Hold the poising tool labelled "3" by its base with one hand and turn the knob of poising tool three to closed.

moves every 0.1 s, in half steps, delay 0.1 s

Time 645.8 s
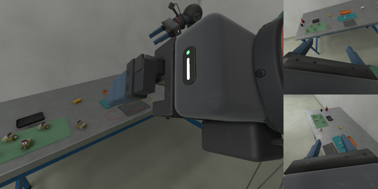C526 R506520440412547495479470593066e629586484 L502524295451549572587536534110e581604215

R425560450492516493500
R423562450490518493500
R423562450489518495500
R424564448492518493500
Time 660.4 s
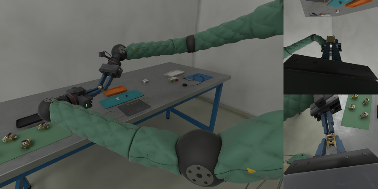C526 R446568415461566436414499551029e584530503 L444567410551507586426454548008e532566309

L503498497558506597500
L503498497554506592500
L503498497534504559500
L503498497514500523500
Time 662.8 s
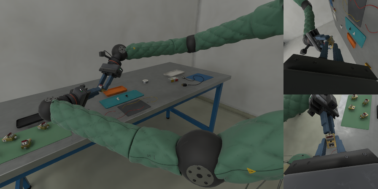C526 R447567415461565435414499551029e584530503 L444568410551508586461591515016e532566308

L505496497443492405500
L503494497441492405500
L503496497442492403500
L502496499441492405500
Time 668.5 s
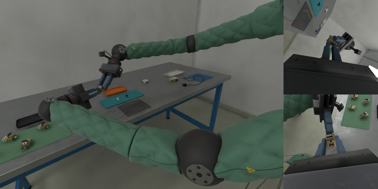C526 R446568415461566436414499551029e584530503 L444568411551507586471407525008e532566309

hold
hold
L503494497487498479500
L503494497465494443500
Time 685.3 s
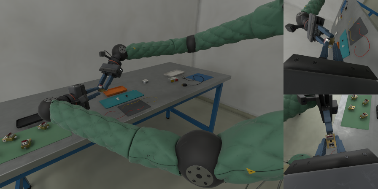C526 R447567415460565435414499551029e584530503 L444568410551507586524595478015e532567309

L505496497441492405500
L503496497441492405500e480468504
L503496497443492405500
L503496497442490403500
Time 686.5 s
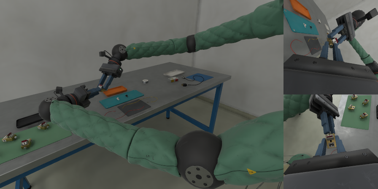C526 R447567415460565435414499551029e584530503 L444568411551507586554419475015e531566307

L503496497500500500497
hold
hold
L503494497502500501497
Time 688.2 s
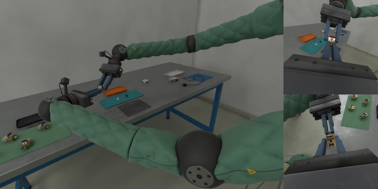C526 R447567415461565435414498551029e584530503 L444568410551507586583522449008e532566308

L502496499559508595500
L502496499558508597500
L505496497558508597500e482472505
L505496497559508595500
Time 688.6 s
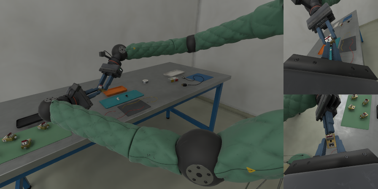C526 R447568415461566436414498551029e584530503 L444568411551508586541585468008e532566309

L503494497561508596500
L503494497560508598500
L505496497558508597500
L505496497559508595500
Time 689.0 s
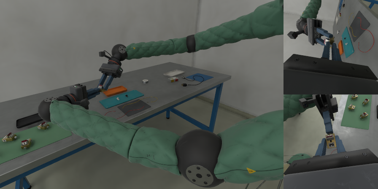C526 R447567415461566435414499551029e584530503 L444568410551508586473596507008e532566309

L503496497559508595500
L503496497559508595500
L503496497558508597500
L503498497558508597500
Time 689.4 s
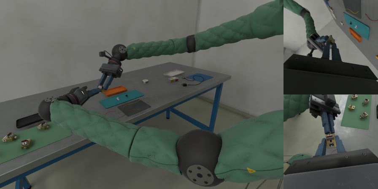C526 R447567415460565436414499551029e584530503 L444568411551507586422546542008e532567309

L503496497557508595500e480468504
L505496497559510595500
L503494497559508595500
L503496497560508598500
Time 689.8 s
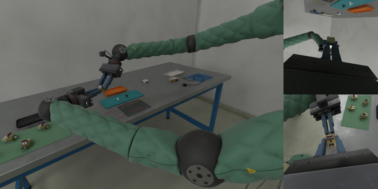C526 R447567415460565435414498551029e584530503 L444568410551507586420469551008e532566309

L503496497559508595500
L505494497557508595500
L505494497542506569500
L505496497518502531500
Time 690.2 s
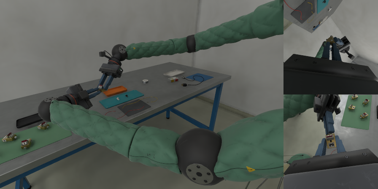C526 R447567415461565435414498551029e584530503 L444568411551508586465411529008e532566309

L503496497
L503496497502500501500
hold
hold
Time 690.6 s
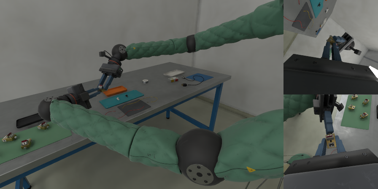C526 R447567415461566436414498551029e584530503 L444568411551508586472407525008e532566309

hold
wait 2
L506492495
L508492494
hold
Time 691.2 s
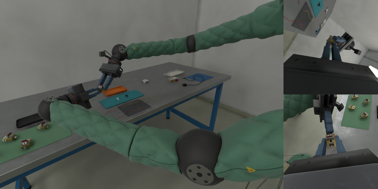C526 R447567415461565435414499550029e584530503 L444567410551508586472407525008e532567309

hold
L505494497501500498522
hold
hold
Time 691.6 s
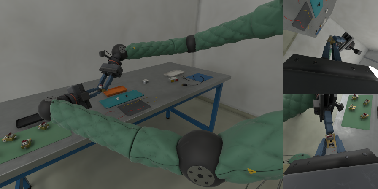C526 R447567415461565435414499551029e584530503 L444567410551508586471408525020e532567309

hold
L503496497502500501530
L495494484
L483490466
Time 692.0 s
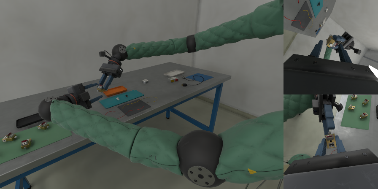C526 R447567415460565435414499551029e584530503 L444567409551507586471407525060e532567309

R494496494500506500500 L466480446
R485496489500514500500 L453468435498500501500
R471498485501522498500 L440456429
R463500483501530498500 L439450431496500501500
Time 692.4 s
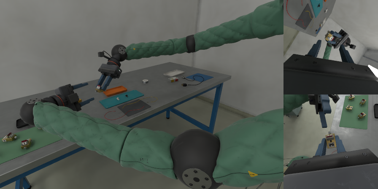C526 R443568414455566439419499559029e582530502 L434562397551508586472408526060e525560303

R456502480501536498500 L440444436493500502500
R456506480500538500500 L445442441493500502500
R456510480501538498500 L458448454
R456516480501540498500 L471456464498500501500
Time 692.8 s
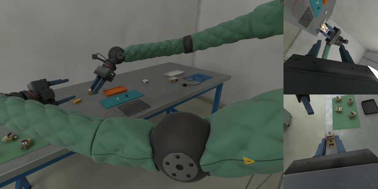C526 R433570410442566453437500578029e576531499 L421552385551512585472408529060e516543299

R460522481501540498500 L487474479498500501500
R463526485501540498500 L501484490
R465530485501540498500
R469534486502540499500
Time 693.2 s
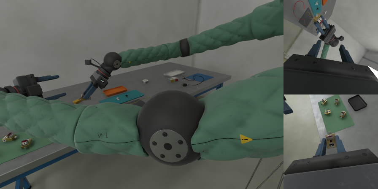C526 R424576407433568470461501592029e569536492 L418549383551513585473409530060e513536298

R472538489502540499500
R476540491501540498500
R480542492501540498500e461546444 L514494494
R481544494502540499500e461544442
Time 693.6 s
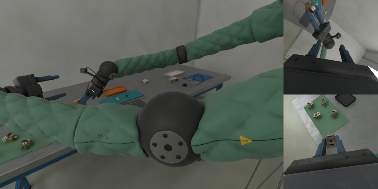C526 R418585405428569491488501599029e562545482 L418549383551513585473409530060e513537298

R485546495502540499500e464544441
R489548497501540498500
R492548498501540498500
R496550501501540498500
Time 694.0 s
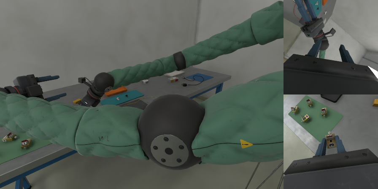C526 R415595404429570511516501599029e557553472 L418549383551513585473409530060e513537298

R498556499501536498500
R498564499502530499500
R501558498502518499500
R502542499
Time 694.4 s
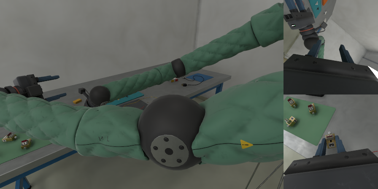C526 R414608404434571526536500593029e554561463 L418549383551513585473409530060e513537298

R502520501
R502510499
R503504497
L512494495
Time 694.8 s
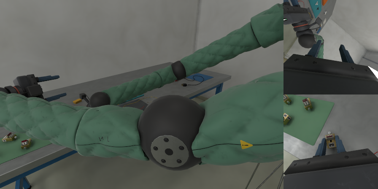C526 R414611405434571526537500593029e555562462 L418549383551513585473409530060e513537298

hold
hold
hold
R502504499500500500526
hold
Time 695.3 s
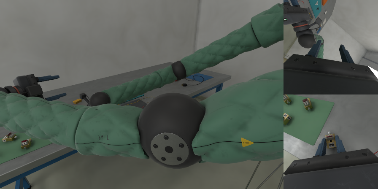C526 R414611405434571526537500593029e555562462 L418549383551513585473409530060e513537298

hold
hold
R506492495500500500525
R517478491
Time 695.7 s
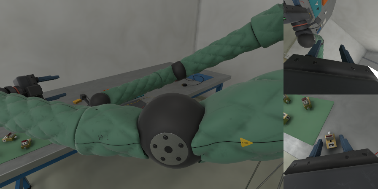C526 R414612405434571526537500593065e555562462 L418549383551513585473409530060e513537298

R531460487
R543436482e500484515
R548420479
R546410480
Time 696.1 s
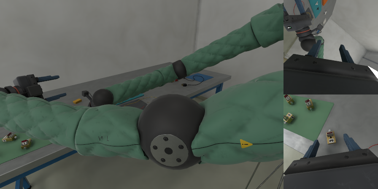C526 R420603402434571526537500593080e557559467 L418549383551513585473409530060e513537298

R541412483
R529424486
R521442487
R512468493
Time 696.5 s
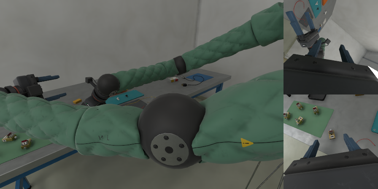C526 R428587399434571526537500593080e557555471 L418549383551513585473409530060e513537298

hold
hold
hold
hold
hold
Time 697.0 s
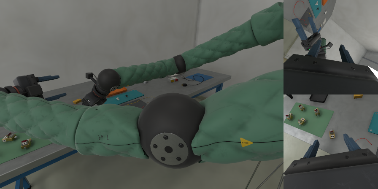C526 R429585399434571526537500593080e557555471 L418549383551513585473409530060e513537298

R502496494
hold
hold
hold
hold
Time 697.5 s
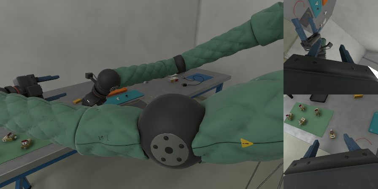C526 R429585398434571526537500593080e557555471 L418549383551513585473409530060e513537298

hold
hold
hold
hold
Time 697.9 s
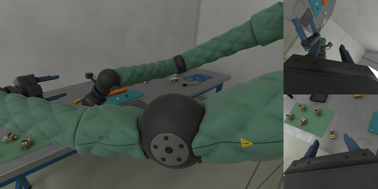C526 R429585398434571526537500593080e557555471 L418549383551513585473409530060e513537298

hold
hold
hold
hold
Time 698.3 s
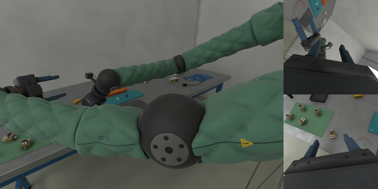C526 R429585398434571526537500593080e557555471 L418549383551513585473409530060e513537298

done
